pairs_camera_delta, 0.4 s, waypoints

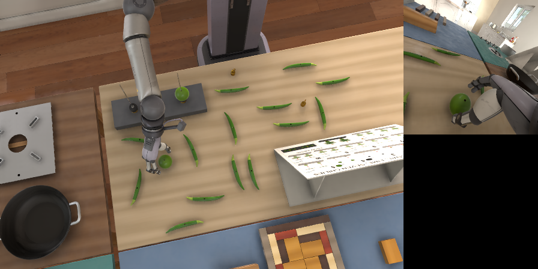R -125 84 1094, 29 42 86, -47 84 -26, 61, tips 13 3 105, 20 78 106, 5 75 105, -8 34 55. Base. Camera 1109, -3 -31 -95

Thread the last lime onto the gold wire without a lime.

position x=+3 y=+8 z=+19 rotation rx=-0.1 ry=+0.0 rz=+0.0 grip=-11 thumb thumb_x=+0 thumb_y=+5 thumb_z=+0 index index_x=+0 index_y=-3 index_z=+0 middle middle_x=+1 middle_y=-8 middle_z=+0 ring ring_x=+0 ring_y=+0 ring_z=-1 | base forward=+0 left=+0 turn_left=+0.0
